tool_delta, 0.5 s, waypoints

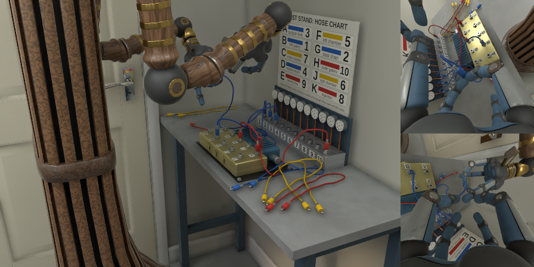R 120 325 1450, -36 63 69, 50 -49 71, 52, tips 0 -36 179, 36 0 179, 0 36 179, -36 0 179. L 43 433 1533, 43 70 -57, -80 0 -61, 0, tips 0 8 160, 124 0 174, 0 -9 161, -116 0 177. Camera 1485, -1 38 93, 100 3 0

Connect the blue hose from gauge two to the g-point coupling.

R510488534505517477501t500500501i500500500m500500500r500500500 L500500500t500485487i505500497m500524477r500500500
